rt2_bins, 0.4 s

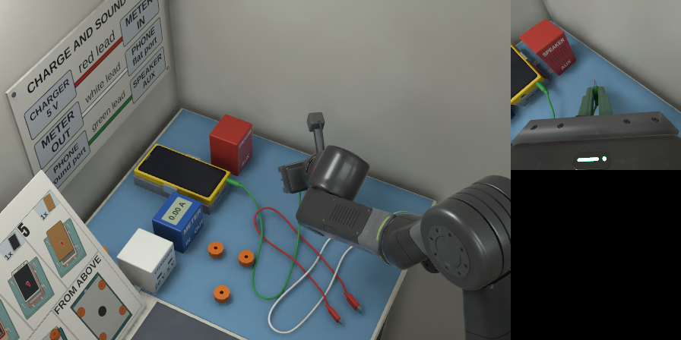R 525 -490 56, 42 -55 -72, -80 -60 0, 8. Camera 321 405 1089, 20 -63 -75, -95 -31 0

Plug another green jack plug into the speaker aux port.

0 144 120 128 127 128 183 255
